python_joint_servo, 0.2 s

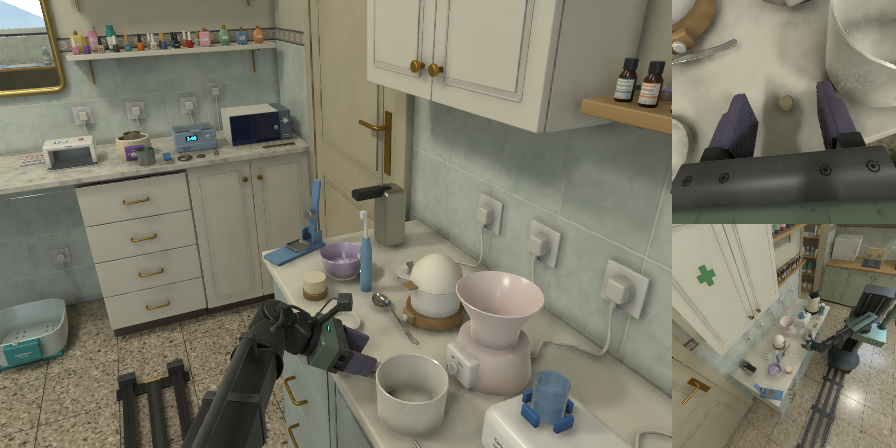R joints 30 86 86 -60 -77 -98, 503 -441 47, -22 -84 -49, -97 26 0, 56. Torso joints 526. Base. Camera -159 -119 652, 84 -35 -42, -40 -92 -3
arm.servo_j([0.527, 0.086, 0.086, -1.043, -1.339, -1.704])
arm.gripper.move(0.056)
torso.move(0.526)
base.move(0.000, 0.000, 0.000)

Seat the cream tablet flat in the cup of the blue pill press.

arm.servo_j([0.567, 0.090, 0.090, -0.977, -1.313, -1.739])
torso.move(0.525)
